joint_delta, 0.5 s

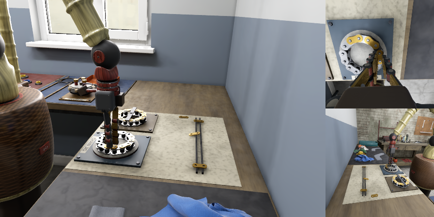R joints 8 6 42 102 0 30 -11, 489 -62 864, 0 0 -100, 5 -100 0, 11. Torso joints 208. Base. Camera 749 -735 1261, -13 92 -37, 99 15 4

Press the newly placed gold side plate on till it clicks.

R500517510493500481499500
